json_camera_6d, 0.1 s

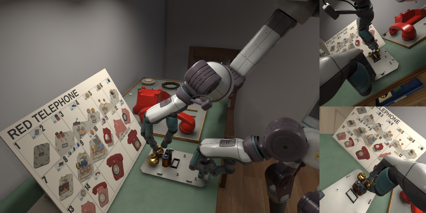R -4 119 757, -7 89 45, -100 -5 -4, 10, tips 19 40 153, 34 68 155, 9 73 155. L 127 200 679, -26 82 51, 91 39 -16, 0, tips 30 -54 100, 25 -62 154, 8 -54 93. Base. Camera 503, 1 -90 -44
{"right": {"position": [-0.004, 0.119, 0.757], "rotation": [0.017, 0.455, -0.890, -0.998, -0.051, -0.045], "gripper": 0.010, "thumb": [0.019, 0.040, 0.153], "index": [0.034, 0.068, 0.155], "middle": [0.009, 0.073, 0.155]}, "left": {"position": [0.127, 0.200, 0.679], "rotation": [0.327, -0.427, 0.843, 0.908, 0.389, -0.156], "gripper": 0.000, "thumb": [0.030, -0.054, 0.100], "index": [0.025, -0.062, 0.154], "middle": [0.008, -0.054, 0.093]}, "base": [0.000, 0.000, 0.000]}

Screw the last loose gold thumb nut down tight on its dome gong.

{"right": {"position": [-0.004, 0.118, 0.757], "rotation": [0.390, 0.418, -0.821, -0.919, 0.120, -0.376], "gripper": 0.023, "thumb": [0.021, 0.036, 0.153], "index": [0.034, 0.078, 0.155], "middle": [0.009, 0.080, 0.155]}, "left": {"position": [0.127, 0.206, 0.681], "rotation": [0.326, -0.424, 0.845, 0.911, 0.380, -0.161], "gripper": 0.000, "thumb": [0.030, -0.055, 0.100], "index": [0.024, -0.068, 0.155], "middle": [0.008, -0.054, 0.093]}, "base": [0.000, 0.000, 0.000]}
